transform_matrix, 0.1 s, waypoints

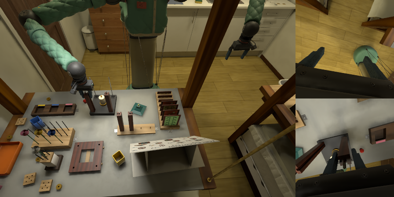R 660 -435 187, 0 0 -100, -10 -99 0, 38. L 479 598 284, 0 0 -100, 0 -100 0, 110. Base. Camera 1317 -161 937, -62 10 -78, 12 99 3
right matrix: 0.995 -0.100 0.003 0.660 -0.100 -0.995 -0.004 -0.435 0.003 0.004 -1.000 0.187; gripper: 0.038
left matrix: 1.000 0.000 0.000 0.479 0.000 -1.000 0.001 0.598 0.000 -0.001 -1.000 0.284; gripper: 0.110
base: 0.000 0.000 0.000

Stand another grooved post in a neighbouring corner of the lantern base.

right matrix: 0.996 -0.094 0.003 0.660 -0.094 -0.996 0.000 -0.434 0.003 0.000 -1.000 0.188; gripper: 0.046
left matrix: 1.000 -0.001 -0.002 0.478 -0.001 -1.000 -0.001 0.598 -0.002 0.001 -1.000 0.284
